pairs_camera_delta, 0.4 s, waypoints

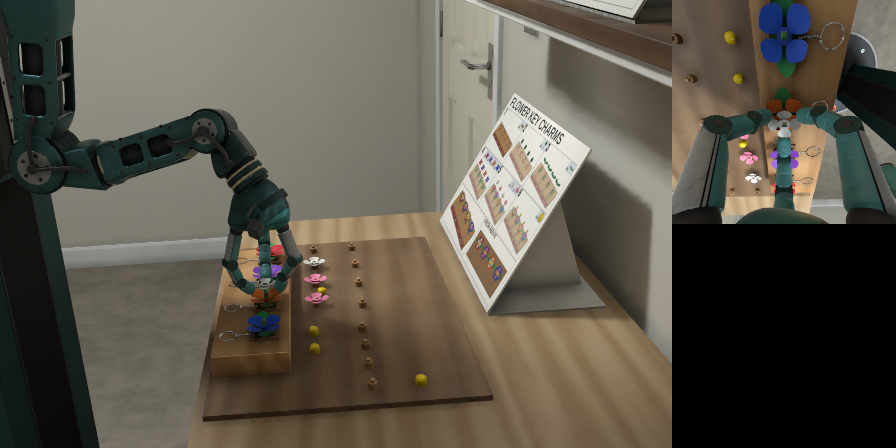R -110 87 1201, 5 93 36, -89 -13 44, 35, tips 0 -25 152, 23 13 152, -23 13 152. Base. Camera 592, -5 -93 -36

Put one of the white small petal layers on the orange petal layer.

position x=+0 y=+2 z=-1 rotation rx=-0.3 ry=+0.0 rz=+0.0 grip=-4 thumb thumb_x=+0 thumb_y=+1 thumb_z=+0 index index_x=-3 index_y=-1 index_z=+0 middle middle_x=+3 middle_y=-1 middle_z=+0
